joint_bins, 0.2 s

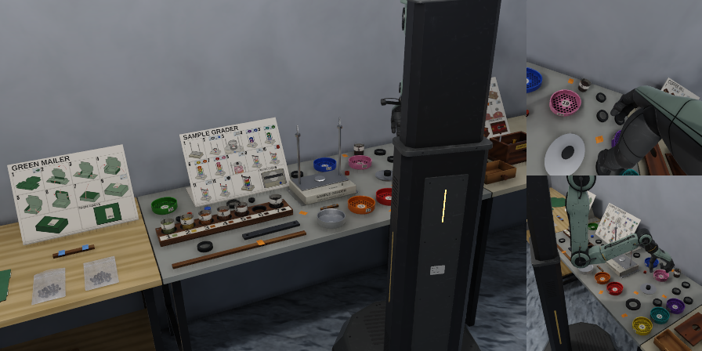R joints 15 -9 124 2 -79 -3, 491 -82 186, 0 0 -100, 98 -20 0, 74, tips 19 10 149, 31 103 150, 8 102 150, -13 48 79. Torso joints 738. Base. Camera -1445 592 957, 90 -4 -42, -8 -99 -6

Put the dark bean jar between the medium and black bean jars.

128 128 129 128 128 128 164 128 128 128 128 128 128 128 128 128 128 128 128 128 134 128 142
